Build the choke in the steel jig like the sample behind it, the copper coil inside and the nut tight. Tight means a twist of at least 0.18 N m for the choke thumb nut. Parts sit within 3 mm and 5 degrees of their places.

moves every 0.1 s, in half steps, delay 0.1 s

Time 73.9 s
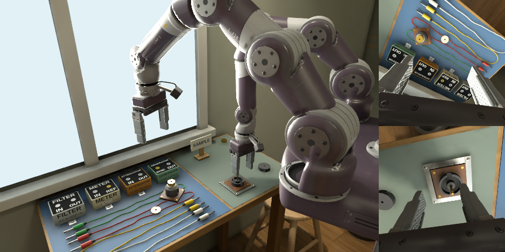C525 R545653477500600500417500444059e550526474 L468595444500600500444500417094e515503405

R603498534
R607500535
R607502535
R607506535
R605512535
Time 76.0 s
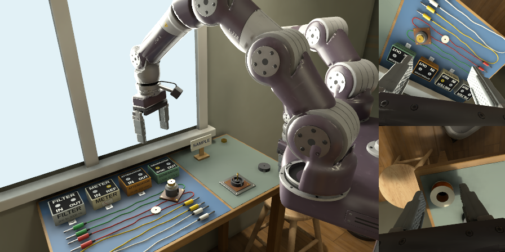C525 R593665493500600500417500444059e586540510 L469595444500600500444500417094e515504405

hold
R500498498500500500468
hold
hold
hold
R500494498
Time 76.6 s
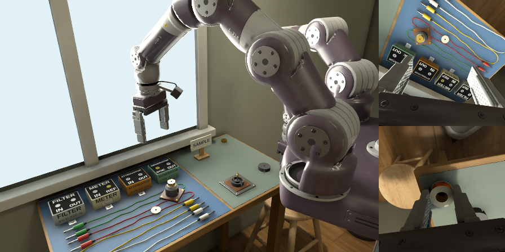C525 R593665493500600500417500444037e585540510 L469595444500600500444500417094e515504405

R498470498
R493442495
R473420487
R452414480500500502500
R429426473
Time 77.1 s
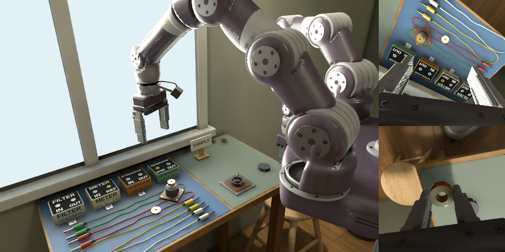C525 R590654493501600500417501444037e583528505 L469595444500600500444500417094e515504405

R411448467
R400470462
R396484461
R394492461
R396498463
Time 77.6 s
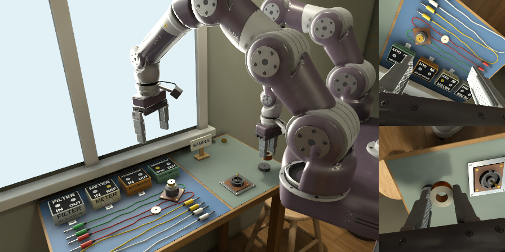C525 R569642485501600501417501444037e566515484 L469595444500600500444500417094e515504405

R400502464
R407510467
R436536478e448540480 Le498504502
R467562490e452562500
R488568497
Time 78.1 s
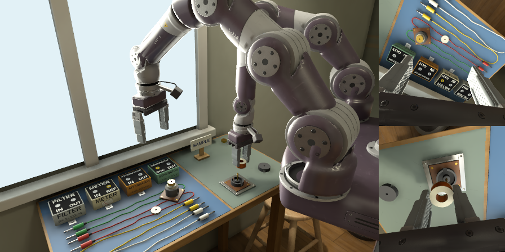C525 R542646476501600500417500444037e551519472 L469595444500600500444500417094e515504405

R498558498
R502532498
hold
hold
hold
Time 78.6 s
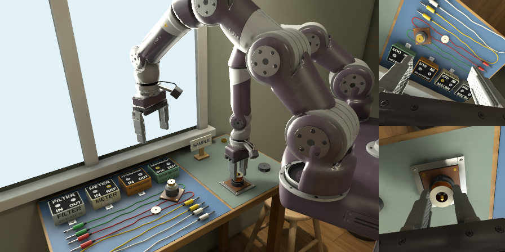C525 R540658475500600500417500444037e545531473 L468595444500600500444500417094e515504405

R500504500
R500508500
R500510500
R500510500
R500512498
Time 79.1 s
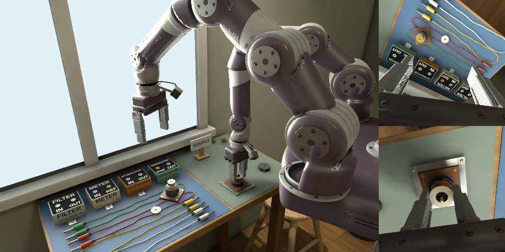C525 R540660475500600500417500444037e545533473 L468595444500600500444500417094e515504405

R502512498
hold
R502500500
hold
hold
R502500498500500500529
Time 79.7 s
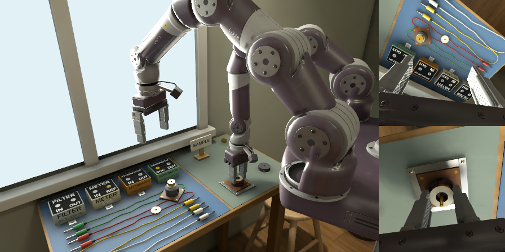C525 R540662475500600500417500444037e544535473 L469595444500600500444500417094e515504405

hold
hold
hold
R502486500500506500500
R502466500500516500500
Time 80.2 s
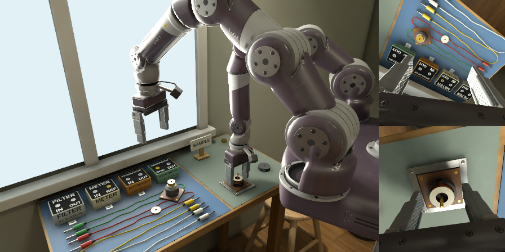C525 R540662475500600500417500444066e544535473 L468595444500600500444500417094e515504405

R515454510500526500500
R535454526500536500500
R555466545498540500500
R570484557498542500500
R577496560500544500500
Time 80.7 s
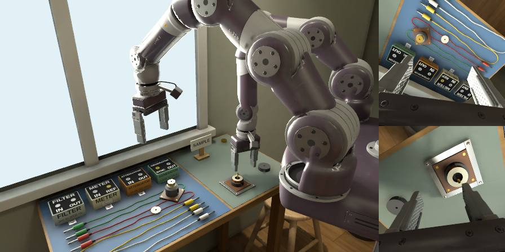C525 R549652483500600500404500471066e551525478 L469595444500600500444500417094e515504405

R577502562500544500500
R575508559500542500500e552510575 Le498504502
R574518557502542500500
R561528548502540498500
R539534529502532498500
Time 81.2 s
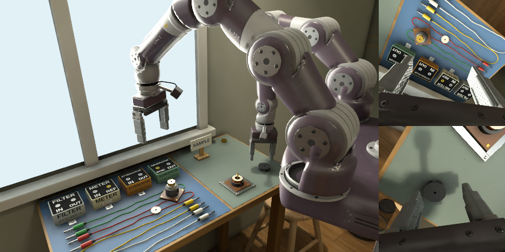C525 R569655499499600499401499512066e567527499 L469595444500600500444500417094e515504405

R519528512502520498500
hold
hold
R500498498500500500500
hold
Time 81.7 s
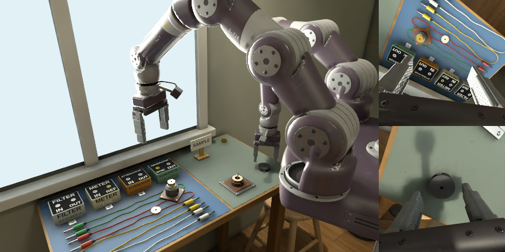C525 R572660501500600500403500524066e570532504 L469595444500600500444500417094e515504405

hold
hold
R500518496
R499536494
R498538496
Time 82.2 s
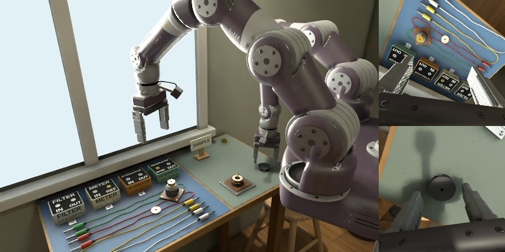C525 R572663501500600500403500524066e570534505 L469595444500600500444500417094e515504405

R500528498
R502514498
hold
hold
hold
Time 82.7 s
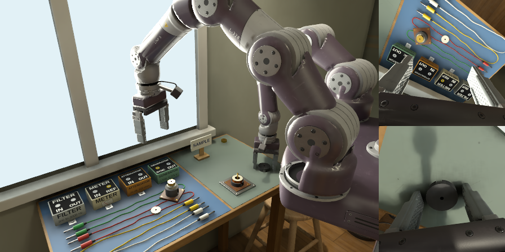C525 R572668501500600500403500524066e568541506 L469595444500600500444500417094e515504405

hold
R500498496
hold
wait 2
R500498498500500500470 L502498498500500500460
L502498498500500500460
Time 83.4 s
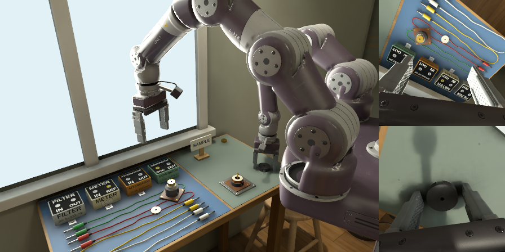C525 R572668501500600500403500524066e568541506 L469595444500600500444500417094e515504405

L500498498500500500460
hold
hold
hold
R498484496500496500500 L498510496
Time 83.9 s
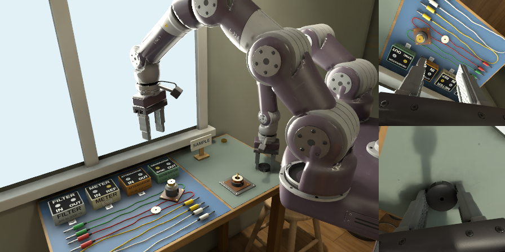C525 R572668501500600500403500524048e568541506 L469595444500600500444500417053e515504405

R495456493500486500500 L491530493
R480436483502476500500 L487554492
R458428463500470500500 L489576493
R436440446500466500500 L493590491
R421464436500462500500 L495594493
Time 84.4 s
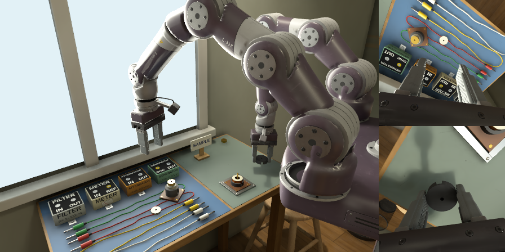C525 R565654495500600500400500505048e565528498 L466609443501600499444500417053e510510408

R416484430498462500500 L498596496
R414496427498462500500 L500594498
R425502437498466502500 L500594498
R441506451500474502500 L500594498502500502500
R463506469500482502500 L502594498
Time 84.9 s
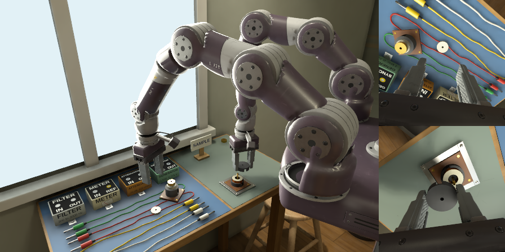C525 R544652478500600500404500472048e550524476 L465636442501600499444500417053e503526413

R486504486 L502594498
L504582498
L504562498
L502538500
L502514500
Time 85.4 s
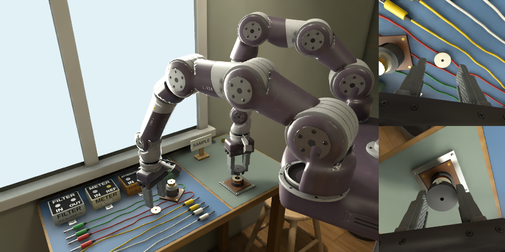C525 R540653475500600500406500466048e548526472 L465657442500600500444500417053e499544416

hold
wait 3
R502498500
hold
hold
R500502500 L498518498
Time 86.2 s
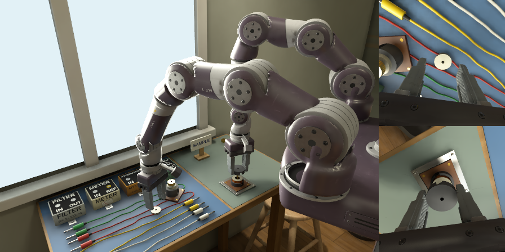C525 R540653475500600500406500466048e548526472 L465658442500600500444500417053e498545416

R500506498500498500500 L497536496
R500510498500490500500 L498538496
R502512498500478500500 L500528498
R504518498500470500500 L502516498
R502526500500468500500
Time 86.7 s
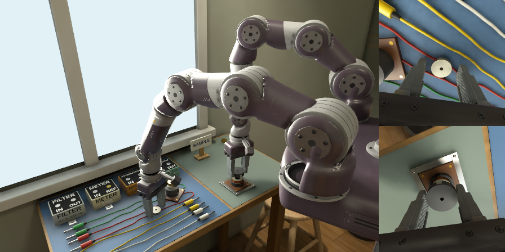C525 R540656475500600500410500456048e547528473 L464666442500600500444500417053e497552417

R502524500502478500500e487526505 L502498500
R502518498
R502514498
R502512498500500500500
R500506500
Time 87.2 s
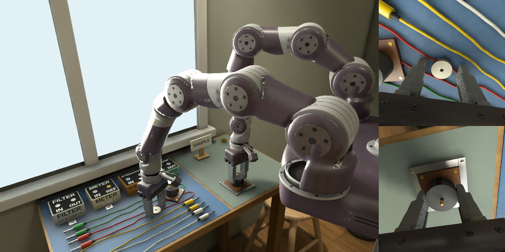C525 R540662475500600500417500445048e544534473 L464667442500600500444500417053e497553417

hold
hold
R502500498500500500511 L502498498500500500469
hold
hold
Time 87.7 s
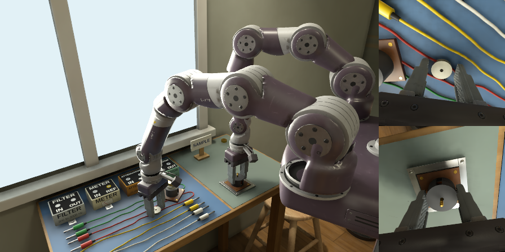C525 R540662475500600500417500445048e544535473 L464667442500600500444500417045e497553417

hold
hold
hold
R502494500 L502494500
R502472502500498500500 L504472500
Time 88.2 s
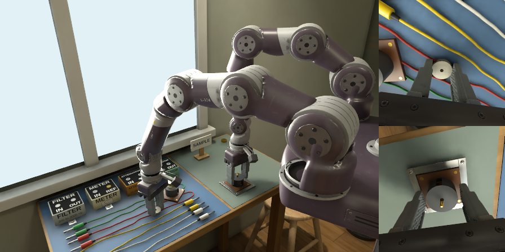C525 R540662475500600500417500445059e544535473 L464667442500600500444500417033e497553417

R501452510500494500500 L512446503
R501452540500492500500 L533428512
R501464575500490500500e539474547 L558426523
R499480597500490500500e539494559 L577440533
R497492608500490500500e533506562 L590460539
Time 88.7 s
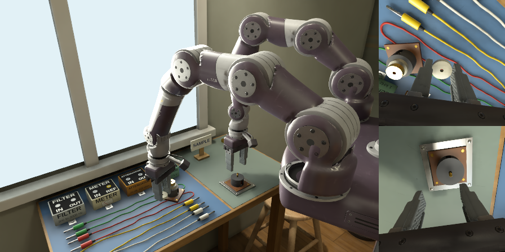C525 R540653487500600500421500439059e550526479 L473651446499600501444500417033e502539418

R497498610500490500500e528516566 L596478540
R499500609502490500500e527520560 L598490540
R497498608502490500500e515512530 L600496540e554484541
R497498608502488498500e526530549 L600498538
R499500611502488500500e522536551 L600500540
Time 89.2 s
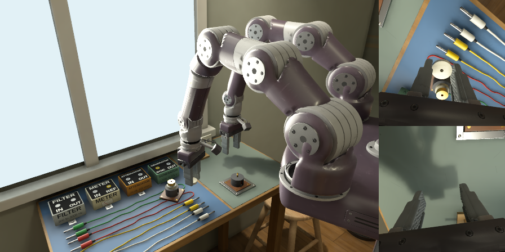C525 R538652516500600500427500432059e559530495 L499647457499600500444500417033e517530427

R499502609502490500500 L600502540
R497502608502490500500 L600500540
R495506606502490500500 L600502540
R496512604502490500500 L598504540
R496520600502490500500 L594508537500500500500
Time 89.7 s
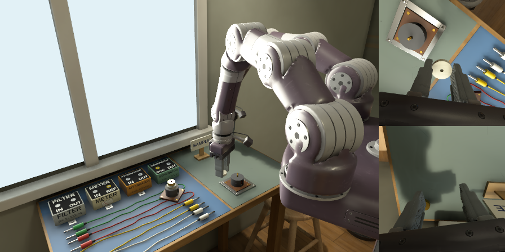C525 R538653546500600499434499425059e565542508 L526648469500600500444500417033e535529436

R497528576502490500500 L577514529
R499530546 L554516521
R500520520504496500500 L527508509
R500506504 L508502501
R498498498502500500500
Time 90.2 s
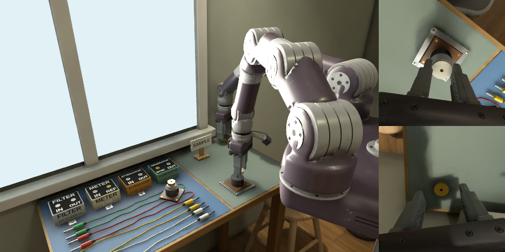C525 R537660561500600499439499421059e568561514 L540651475499600500444499417033e547533441

hold
L502498498
hold
hold
R500496496 L498498496
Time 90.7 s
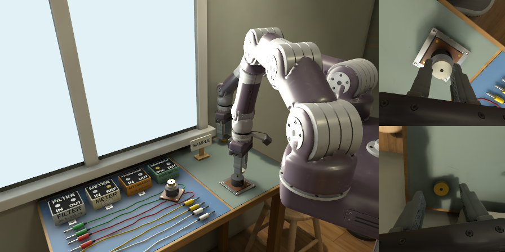C525 R537660561500600500439500421059e567561514 L541651476500600500444500417033e547533441

R501496494
hold
hold
hold
R502516500500500500485 L496502502
R502534502 L491506505
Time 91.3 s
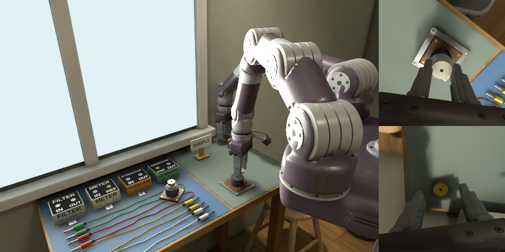C525 R537660561500600500439500421059e567561514 L541651475500600500444500417033e547533441

R502538500 L493508505
R500528498 L498508500500498500500
R500514498 L500506496500492500500
L500508496502484500500
L500516498502474500500
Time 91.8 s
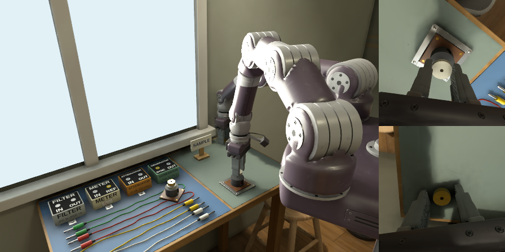C525 R537668562500600500439500421044e568571513 L539653476500600500446500416033e546535442

L500520498500470500500
L500514498500476500500
L500508498500486500500
hold
hold
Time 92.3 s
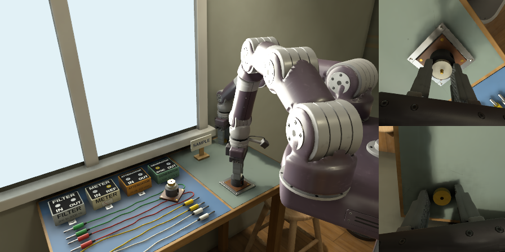C525 R537668562500600500439500421044e568571513 L539657477500600500465500406033e546539443

R502496496500500500472 L500498498500500500511
hold
hold
hold
R500494496500496500500 L500494496
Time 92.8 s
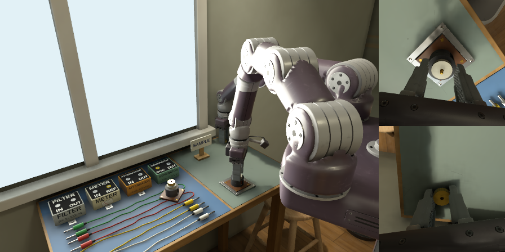C525 R537668561500600500439500421026e568571513 L539657477500600500466500406044e546539443

R501472492500478500500 L497478492
R500446482502454500500 L490462485
R501430456502428500500 L468464462
R503430428500410498500 L445476437
R503446406498404498500 L433488423
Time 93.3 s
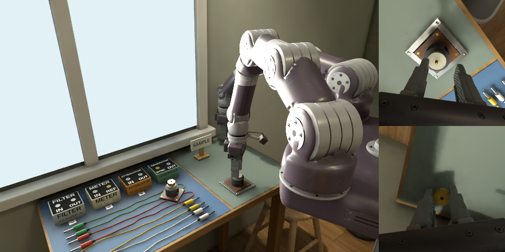C525 R537661559499600501461500408026e567556513 L537652475500600500466500406044e543533440

R504468396498402498500 L427496419
R505484392498400498500 L427498421500500500500
R505492390498400498500 L427498421
R505496390500400500500 L427498419
R505498388500400500500 L429500419
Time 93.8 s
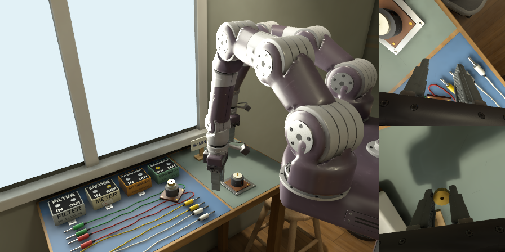C525 R538651533500600500549500413026e563534502 L518650454501600501466501406044e527527430

R503498388498402498500 L429500421
R503500390498402498500 L431500423
R503500390500400500500 L441498437
R505500390500400500500 L457498453
R505498390498402500500 L479500473
